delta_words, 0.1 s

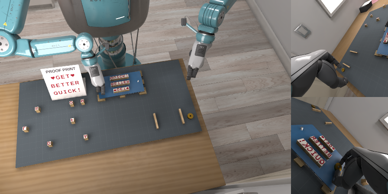R -159 845 445, 0 100 0, 30 0 -95, 9, tips 17 29 106, 17 64 108, 7 43 67. L 209 692 444, 0 100 0, 21 0 98, 22, tips 15 -21 124, 15 -73 125, 6 -43 74. Base. Camera 876, 4 90 43, 100 -5 0

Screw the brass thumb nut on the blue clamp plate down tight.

R down 2 away 1 cw 1 close 9t502515492i504484491m500500497 L right 0 close 1t500500500i499501500m500500500 B500500500
